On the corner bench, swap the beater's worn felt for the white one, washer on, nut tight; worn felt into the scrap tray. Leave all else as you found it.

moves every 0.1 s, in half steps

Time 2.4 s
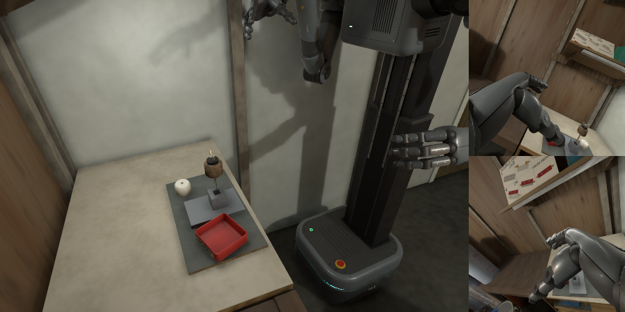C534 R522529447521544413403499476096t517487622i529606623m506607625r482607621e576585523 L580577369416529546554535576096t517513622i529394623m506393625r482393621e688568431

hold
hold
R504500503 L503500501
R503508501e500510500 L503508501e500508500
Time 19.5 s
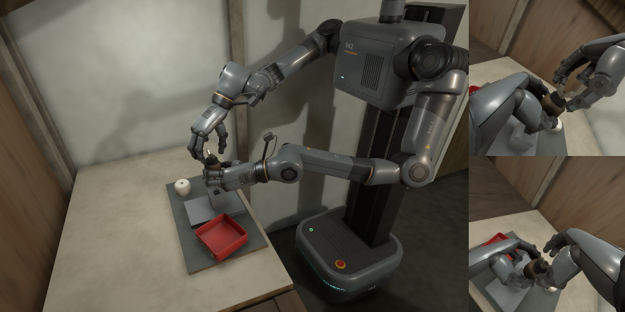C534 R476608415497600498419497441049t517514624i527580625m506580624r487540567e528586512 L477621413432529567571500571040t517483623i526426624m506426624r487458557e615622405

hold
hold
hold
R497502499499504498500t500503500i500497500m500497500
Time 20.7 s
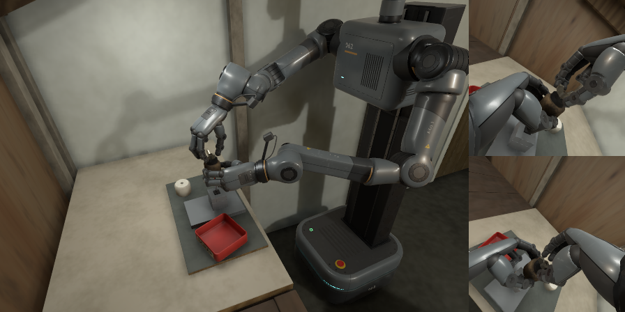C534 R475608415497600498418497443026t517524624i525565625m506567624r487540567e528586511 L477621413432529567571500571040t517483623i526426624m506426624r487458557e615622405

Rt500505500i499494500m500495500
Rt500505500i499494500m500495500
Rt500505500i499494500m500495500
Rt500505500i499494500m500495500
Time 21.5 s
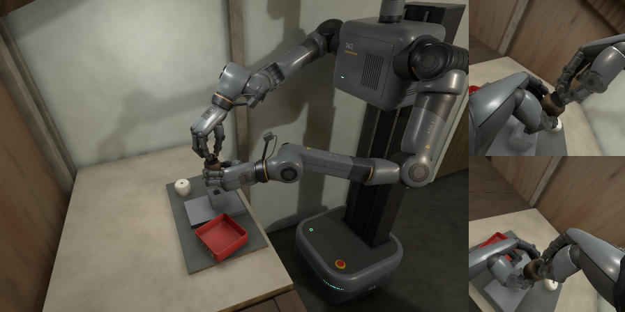C534 R475608415497600498418497443009t517530624i524555625m506556625r487540567e528586511 L477621413432529567571500571040t517483623i526426624m506426624r487458557e615622405

Rt500504499i500497499m500499499
Rt501511497i499493498m500498498r500500499
R500500500t501516496i499490497m500495497r500500497
R500490500t502516496m500494497
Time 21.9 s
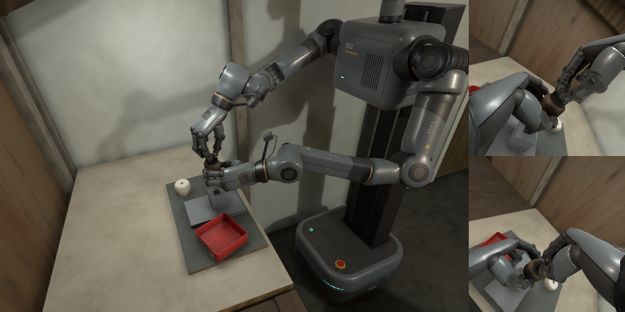C534 R475608415497600498418497443006t516532624i524554625m506556624r487540565e528586511 L477621413432529567571500571040t517483623i526426624m506426624r487458557e615622405

R500480500r500500497
R500474500m500493497r500500497
R500472500r500500497
R500472500t503515495i499491496r500500497
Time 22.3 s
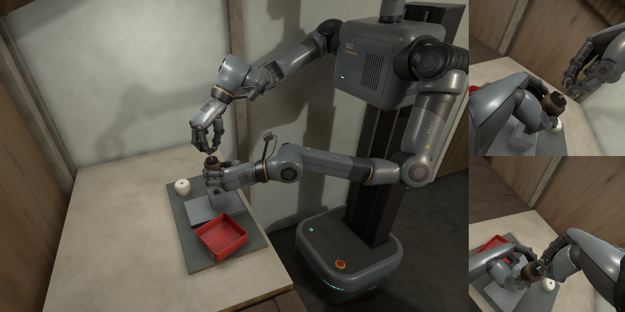C534 R475602415497600498418497443006t516532624i524554625m506556624r487540561e527584511 L477621413432529567571500571040t517483623i526426624m506426624r487458557e615622405

R500478500t503516495r500500497
R498488501
Rr500501498
hold
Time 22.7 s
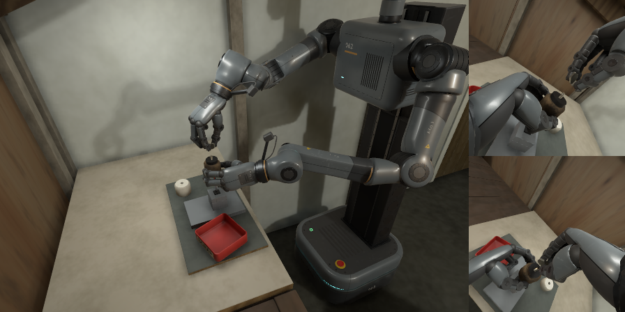C534 R475600415497600498418497443006t516532624i524554625m506556624r487541558e527582510 L477621413432529567571500571040t517483623i526426624m506426624r487458557e615622405

R500500500t503517495i499490497r500501498
R500500504500502500500i499490496m500492496r500501499
R497498521500508500500t503517494r500501499
R494502541500516500500
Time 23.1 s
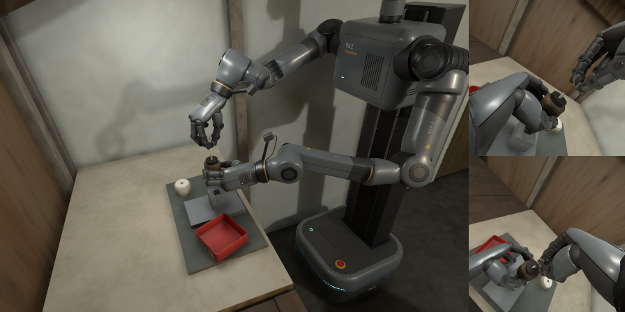C534 R475600418497600498415497447006t516532624i524553625m506555624r487542557e527583512 L477621413432529567571500571040t517483623i526426624m506426624r487458557e615622405

R491518558500522500500
R487536564500524500500t503518494r500501500
R487562555500516500500t503519494i499489496
R491582540 Lt499485497i501506499r500499499
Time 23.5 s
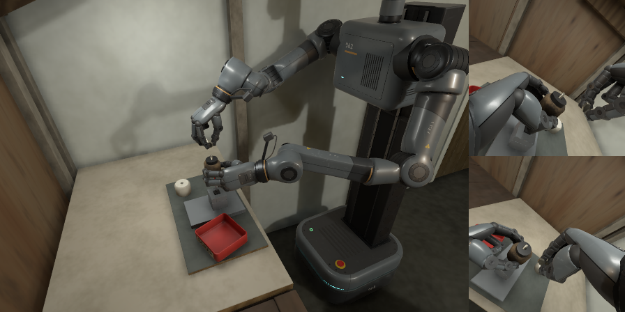C534 R473607430497600498409496459006t516532623i524554625m506555624r486543557e528591521 L477621413432529567571500571040t517483623i526426624m506426624r487458557e615622405

R495594527e515538535
R497596517e516532528
R496596511e518532518
R498596510e520532513
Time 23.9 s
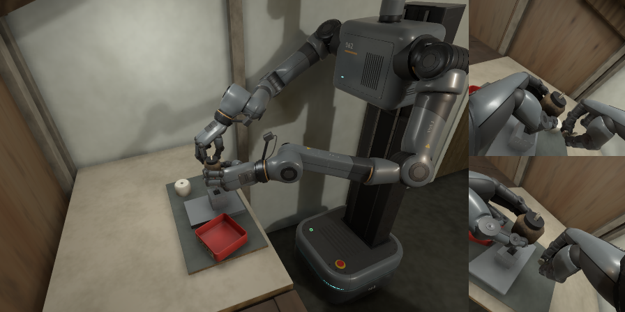C534 R472628434497600499409496459006t516532623i524554625m506555624r486543557e531598527 L477621413432529567571500571040t516483623i526426624m506426624r486457556e615622405

R498596510e519530511
R498594510500502500500e520526508
R499586507
R498570505
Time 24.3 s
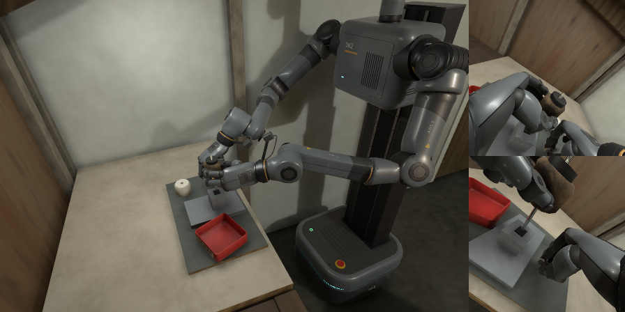C534 R472650437497600499409497459006t516532623i524554625m506555624r486543557e536604528 L477621413432529567571500571040t516483623i526426624m506426624r486457556e615622405

R498552505
R498534505
R499518503
R500506500
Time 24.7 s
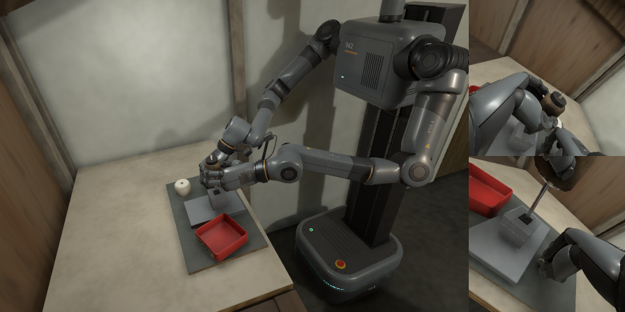C534 R472657437497600499409497459006t516532623i524554625m506555624r486543557e538606528 L477621413432529567571500571040t516483623i526426624m506426624r486457556e615622405

hold
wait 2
R500502500
R500504500 Lt501485498i501506499m499509497
R500506500
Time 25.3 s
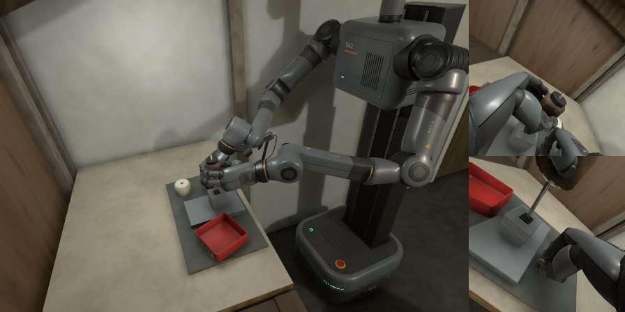C534 R472657437497600499409497459006t516532623i524554625m506555624r486543557e538607528 L477621413432529567571500571040t517483623i526426624m506426624r486457556e615622405

R499506498 Li501506500
R500506500 Li501506499
R500500500 L500500500i501506499
Li501506499
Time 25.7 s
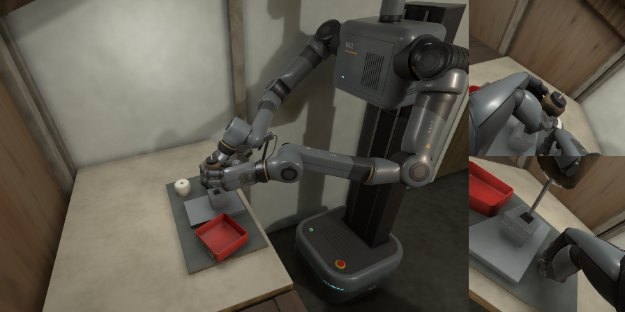C534 R472658437497600499409497459005t516532623i524553625m506556624r486543557e538607528 L478621413432529567571500571040t517483623i526426624m506427624r486457556e615622405

Rt505519494i499488495m500491496 Lt500484497i501505499
Li501505499m499508497
Li501505499m499508497
Li501506499m499509497
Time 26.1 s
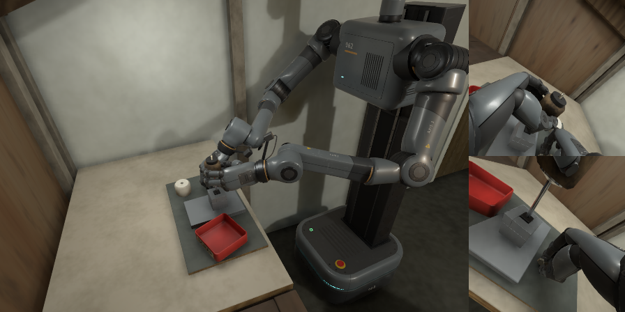C534 R472658437497600499409497459005t517532624i524553625m506555624r486543557e538607528 L478621413432529567571500571040t517483623i526426624m506426624r486457556e615622405

Rt502514496i499492497m500495497 L500496500i501506500
Rt500504499i500498499m500498499 L500482500i501506500
Rt500499500i500501500m500501500 L500462500i501506499m499509497
Rt500499500i500501500m500501500 L500436500t502485498i501506499
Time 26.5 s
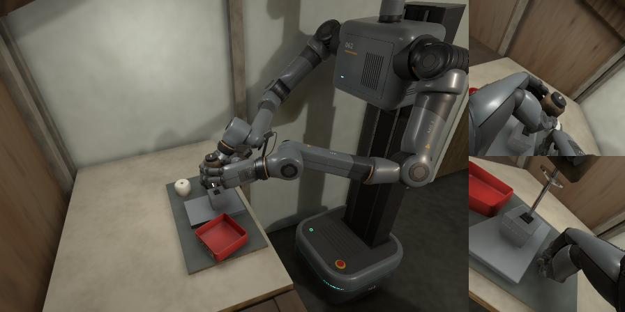C534 R472657437497600499409497459008t517531624i524555625m506556625r486543557e538607528 L477617413432529568571500571040t516483623i526426625m506426624r486457556e615622405

R501496502t500498500i500501500m500502500 L501422497
R501480502t500497500i500502500m500502500 L503414492
R500462500t500494500i501509500m500508500r500499502 L506422481500496500500
R500446500t500490500i501515499m500512500r500498505 L514458453500490500500
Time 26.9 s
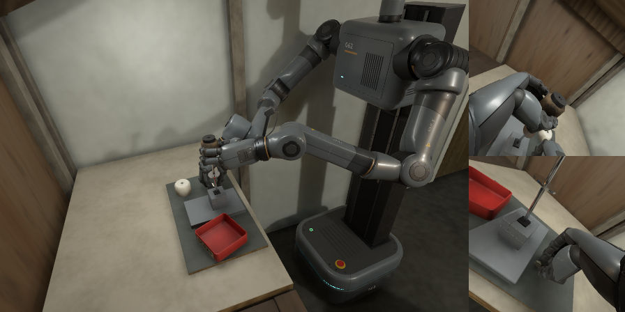C534 R472653437497600499409497459015t517528624i524558625m506560625r486543557e537606529 L478600411431529567570500572040t516483623i526426624m506426624r486457556e612619401

R496438502t500487500i502516499m500516500r500497507 L521496429500486500500
R485440501499500503500t500484500i502518500m500517500r500498506 L524524421500486500500e531502487
R470452499498500505500t500483500i502518500m500518500r500499505 L521538425501486502500e531504491
R454470498495502512500t500482500i502518500m500518500r500500503 L517552431501488502500
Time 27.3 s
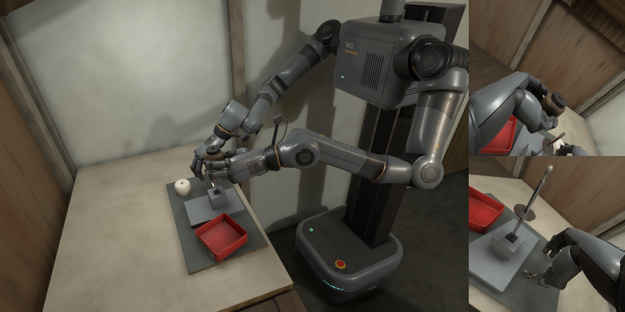C534 R468641437495600498409494459054t517510624i527580625m506580625r487540565e534603529 L482603395425529559562500579040t516483623i526426624m506426624r486457556e617619399

R444490499492502515500t500489500i501512500 L515560441500488500500
R439500499493502517500t500496500 L513556449500490500500
R439504499493504517500 L511548459500492500500
R439506499493504517500 L509536469500494500500
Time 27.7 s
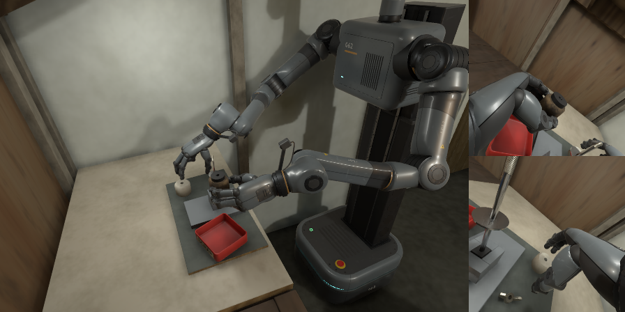C534 R455640437483598493409482462076t517500624i528592625m506592625r487540566e533601527 L485615383421529554556500583040t516483623i526426624m506426624r486457556e622621399

R441506498492502515500 L507526479500494500500t502484497i501506499m499508498
R453504499493502512500 L504512489i501506499m499508498
R467504501495502509500 Li501506499m499508498
R484502499 Li501506499
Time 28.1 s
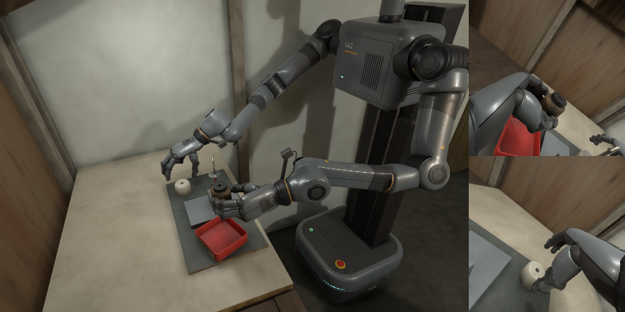C534 R444641437474596489411472464075t517500624i528592625m506593625r487540566e533599523 L486619380419529552554500584040t517483623i526426624m506426624r486457556e623622400

R496500500499500503500 Li501506499m499509497
Li501506499m499509497
Li501506499m499509497
Li501506499m499509498
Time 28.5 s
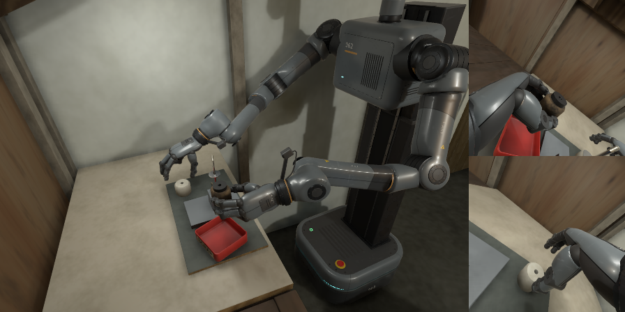C534 R444641437473596489411471464075t517500624i528592625m506593625r487540566e533599523 L486618380419529552554500584040t517483623i526426624m506426624r486457556e623622401

Rt500498500i500501500 Li501506499m499508498
R500510500t500502500i500497500m500495500 Li501506499m499508498
R503526501e502502499 Li501506499m499509497
R504540500m500495500 Li501506499m499509497
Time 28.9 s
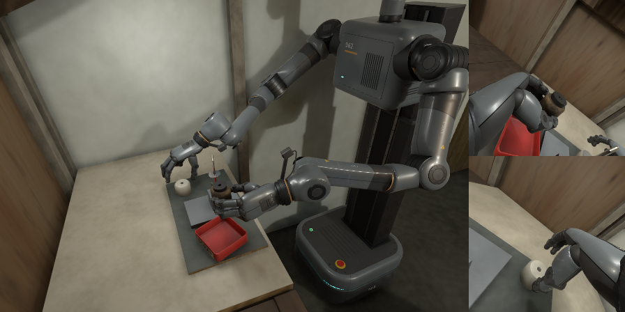C534 R444645437473596489411471464071t517502624i527590625m506588625r487540566e533599523 L486618380419529552554500584040t517483623i526426624m506426624r486457556e623622401

R501544502t500502500i500497500m500495500 Li501506499m499509497
R502542499i500497500m500495500 Lt501485498i501506499m499509498
R500532500t500502500i500497500m500495500 L500500500i501506499m499508498
R501518502i500497500m500495500 Li501506499
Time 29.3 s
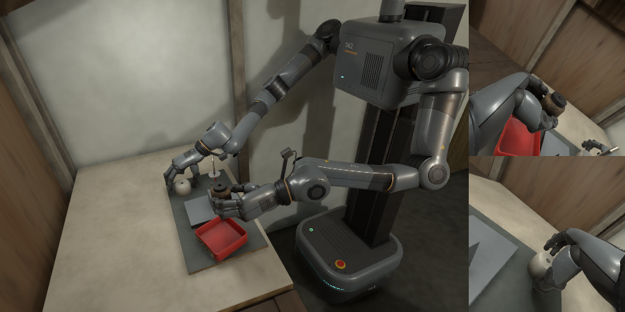C534 R444653437473596489411471464064t517504624i527587625m506583625r487540566e535601520 L486619380419529552554500584040t517483623i526426624m506426624r486457556e623621401

Ri500496500m500495500 Li501506499m499509497
R501502502t500502500m500495500 Li501506499m499509497
Ri500496500m500495500 Lt501484497i501506499m499508497
R500500500i500496500m500495500 Li501506499m499508498
